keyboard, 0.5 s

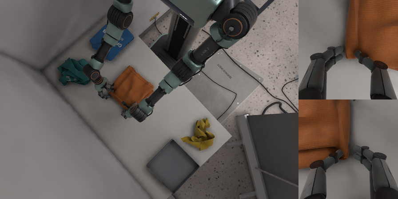R -243 1294 175, 24 90 -35, -65 -12 -75, 26, tips 0 -23 146, 12 20 146, -12 20 146. L -126 1293 74, -33 93 14, 65 12 75, 27, tips 0 24 146, 12 -20 147, -12 -20 146. Base. Camera 1322, 0 99 10, 100 0 0

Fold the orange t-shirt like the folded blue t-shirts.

R> d1 r21 w1 x1 thumb 0 1 -1 L> d1 r20 w1 x3 thumb 0 -2 0
